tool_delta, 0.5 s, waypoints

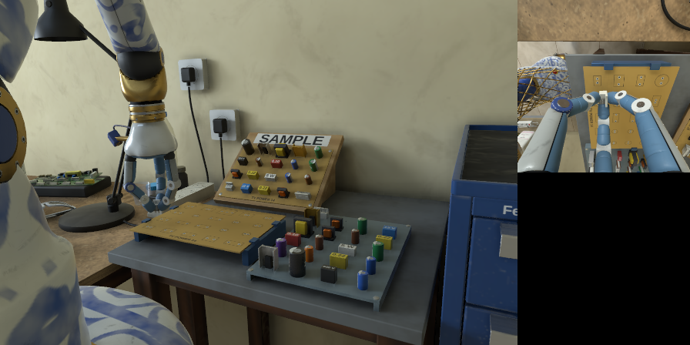R -192 216 670, 0 100 1, 85 -1 52, 7, tips 0 -14 147, 11 6 147, -8 4 146. Base. Camera 277, -1 24 97, 100 5 0

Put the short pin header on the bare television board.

R509483516501499501493t500509496i490491494m507496496 B500500500
